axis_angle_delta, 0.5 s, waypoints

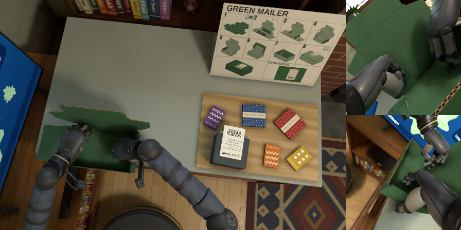R 505 48 179, 1 -6 -100, 4 100 -6, 69, tips 15 5 124, 21 88 125, 4 89 125, -12 89 122, -27 90 109. L 576 202 215, 56 -13 -82, -75 34 -57, 0, tips 21 -44 80, 17 -48 125, 6 -44 74, -10 -40 66, -22 -38 59. Base. Camera 431 -127 1214, 24 3 -97, 11 -99 0

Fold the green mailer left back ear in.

right position: -0.1 -0.2 -1.2; rotation: -0.93 0.36 0.01 2.1; gripper: 7.5; thumb: 0.0 0.0 0.0; index: 0.0 -0.2 0.0; middle: -0.1 1.4 0.1; ring: 0.0 -0.1 0.0; little: 0.0 0.1 0.0
left position: -1.8 1.7 0.0; rotation: -0.61 0.71 0.35 14.3; thumb: 0.0 0.0 0.0; index: -0.1 -0.3 0.1; middle: 0.0 0.1 0.0; ring: 0.0 0.0 0.0; little: 0.0 0.0 0.1
base: 0.0 0.0 0.0
